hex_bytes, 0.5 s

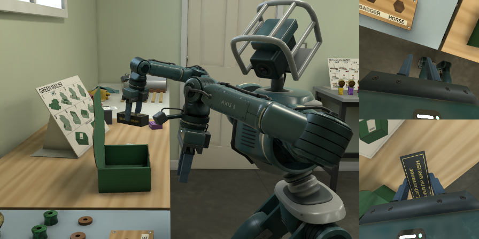R -184 340 1446, -17 98 10, 53 0 85, 49. L 14 339 841, -17 98 -2, -10 0 99, 34. Base. Camera 481, 0 23 97, 100 -2 0

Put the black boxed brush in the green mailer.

4CD3347A08D480F3D893C800800800800800800B03800800800
